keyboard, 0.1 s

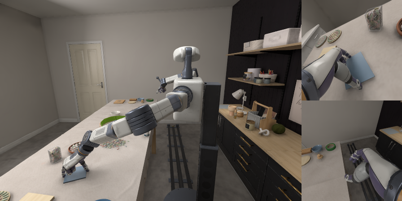R 92 327 1765, -51 77 39, 61 1 79, 51, tips 15 14 125, 24 79 126, 7 80 125, -10 40 66, -21 39 60. L -408 531 637, -6 99 10, 94 2 34, 69, tips 15 15 122, 15 -95 125, 6 -44 63, -10 -41 57, -22 -41 51. Base. Camera 543, -1 24 97, 100 2 0

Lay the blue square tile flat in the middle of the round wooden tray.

L> r2 x16
